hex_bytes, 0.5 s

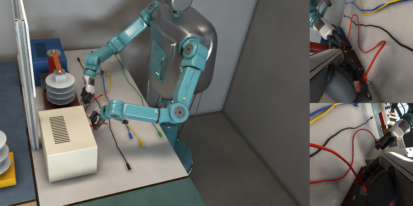R -239 1106 1393, -44 88 -18, 39 0 -92, 2, tips 18 34 106, 18 57 108, 6 44 64. L -164 1105 1209, -44 88 -16, 35 0 -94, 2, tips 18 -34 107, 19 -57 108, 6 -44 64. Base. Camera 1158, 8 61 79, 99 -13 0

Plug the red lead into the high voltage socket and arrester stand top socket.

7DE81187B800800800FFF8008008008008008008008008007E47F4875800800800FFF800800800800800800800800800800800800
